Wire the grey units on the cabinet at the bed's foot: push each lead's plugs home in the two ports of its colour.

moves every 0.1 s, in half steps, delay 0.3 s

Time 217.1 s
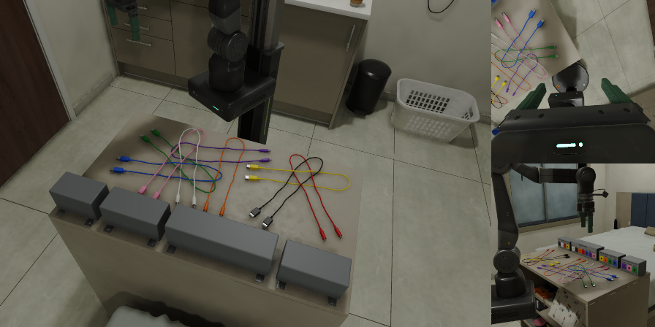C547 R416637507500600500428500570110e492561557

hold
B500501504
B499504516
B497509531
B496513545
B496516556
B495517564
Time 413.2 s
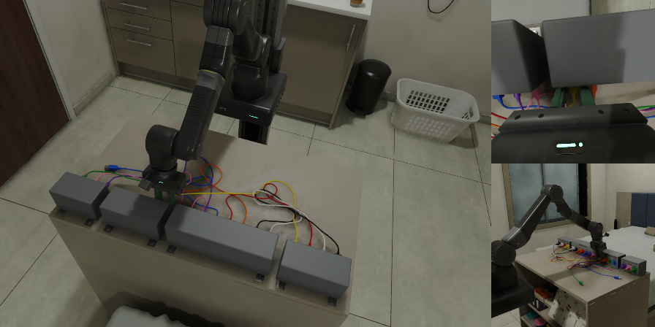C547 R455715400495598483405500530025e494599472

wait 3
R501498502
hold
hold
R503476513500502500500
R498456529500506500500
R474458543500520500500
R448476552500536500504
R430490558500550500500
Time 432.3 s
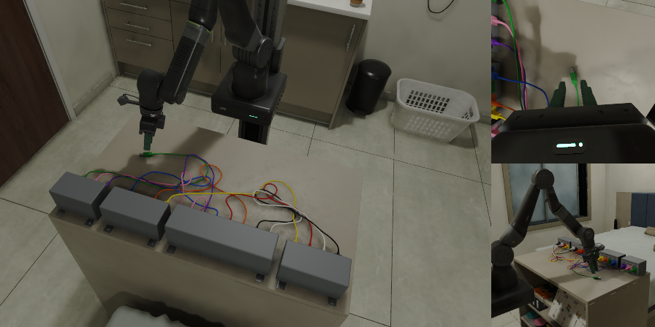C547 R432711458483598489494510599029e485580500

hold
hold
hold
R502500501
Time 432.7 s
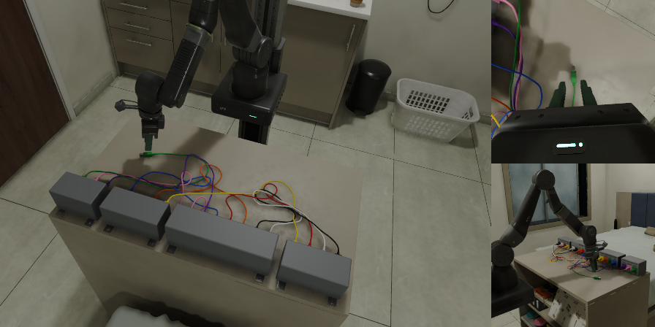C547 R433710457483599497478500598029e485581498

hold
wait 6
R493514502503504482500
R487530501507508467500
R488538497505506474500
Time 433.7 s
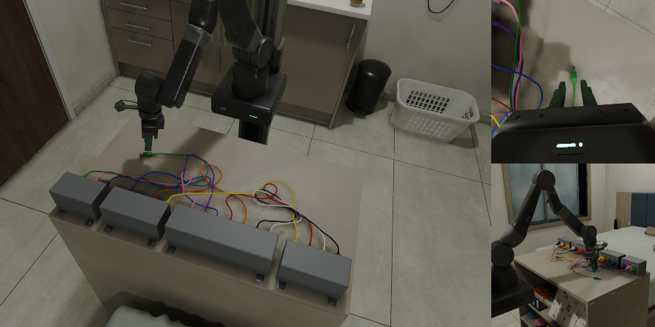C547 R433711457484599497478500598029e485581498

R496536499
R501528502
R501522502
R500516500
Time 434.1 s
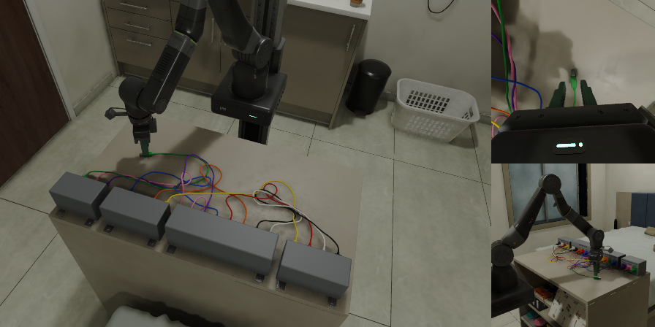C547 R430716457500600500482500598029e478587494

R502512501500500500471
R502506501
hold
hold
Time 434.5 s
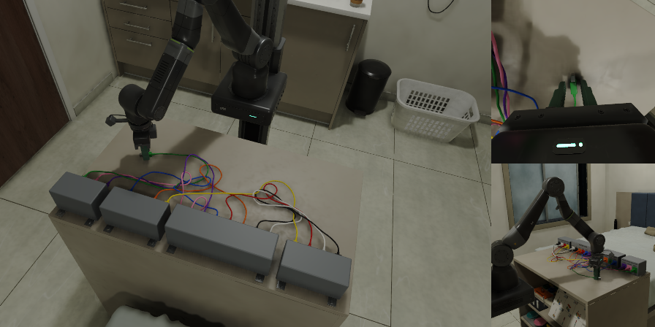C547 R430722457500600500482500598029e475590491

hold
hold
hold
hold
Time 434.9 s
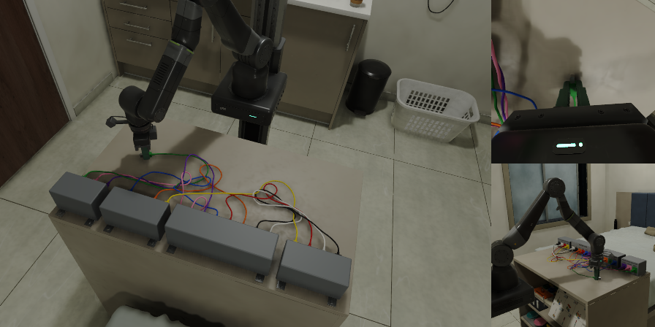C547 R430723457500600500482500598012e475591491

R496496499500504500500
R490492497500506500500
R485488494500508500500
R479488492498510501500
R474488489490510499500
R472488488482510499500
R470490488475510499500
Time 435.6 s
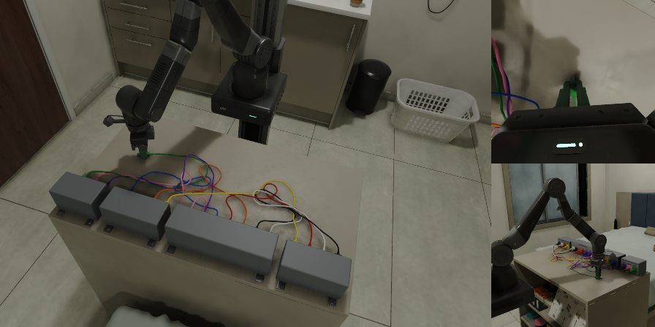C547 R428722456500600500486500599012e474591491

R472490488471510498500
R472490488469508498500
R474492489465506499500
R480496490463504500500
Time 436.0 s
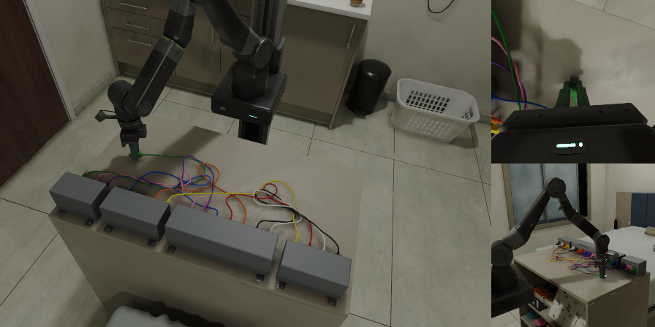C547 R421720453500599488494512599012e471590494

R487498494463502500500
R493498496463500500500
R499498498463500500500
R501500498463500498500
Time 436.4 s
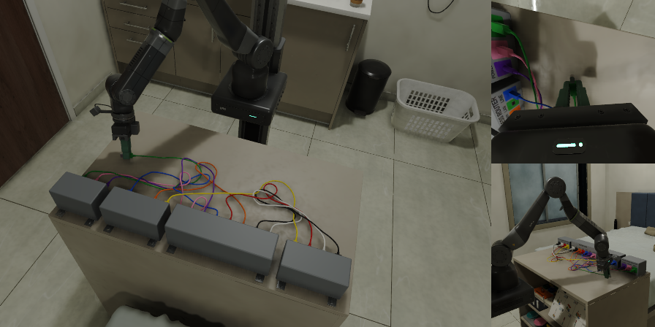C547 R416718450500593463499537593012e465590500

R498500499463498498500
R498500499465498499500
R502500499469500500500
R502500499473500501500
